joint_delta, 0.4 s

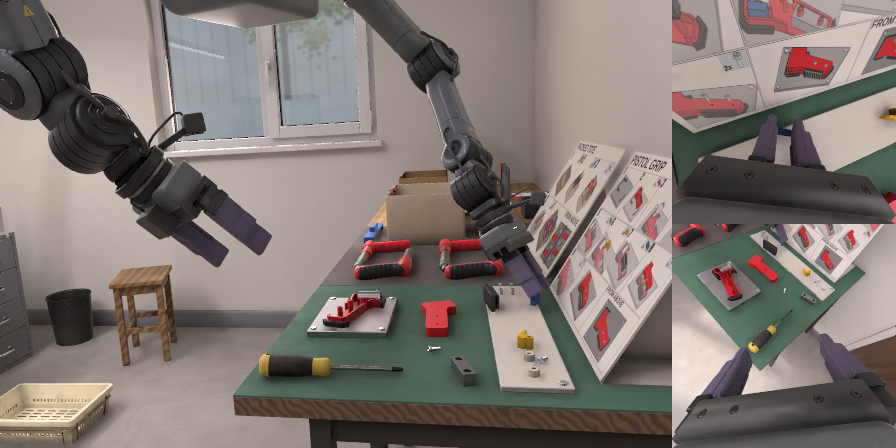R joints -25 92 -59 114 22 13 -164, 205 -363 208, 43 56 -71, 90 -34 28, 94. L joints 39 26 -97 71 -2 -36 -94, 491 112 43, 55 -13 -83, -23 -97 0, 22. Torso joints 647. Base. Camera 638 -922 350, -46 87 -17, 89 45 -6

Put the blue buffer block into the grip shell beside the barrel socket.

R499501499500501501500500 L515561527652454399523495 B500500500
